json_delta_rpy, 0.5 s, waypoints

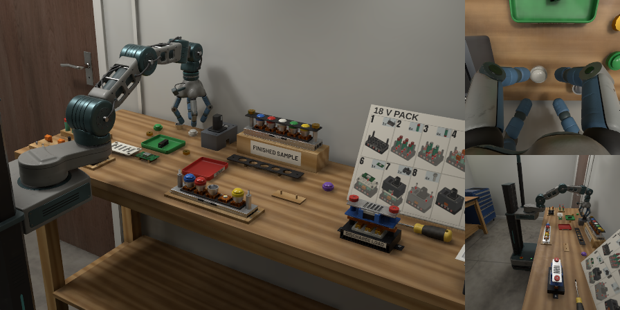R 738 -39 64, 0 0 -100, 71 71 0, 60, tips 0 -40 157, 39 0 157, 0 39 157, -39 0 157. Base. Camera -1007 -1400 875, 76 51 -40, 56 -83 0

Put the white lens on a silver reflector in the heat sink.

{"arm": {"position": {"x": -5.4, "y": -5.9, "z": -6.4}, "rotation": {"roll": 0.0, "pitch": -0.3, "yaw": -0.5}, "grip": 0.34, "thumb": {"thumb_x": 0.0, "thumb_y": 4.0, "thumb_z": 0.0}, "index": {"index_x": -4.0, "index_y": 0.0, "index_z": 0.0}, "middle": {"middle_x": 0.0, "middle_y": -5.0, "middle_z": 0.0}, "ring": {"ring_x": 4.0, "ring_y": 0.0, "ring_z": 0.0}}}
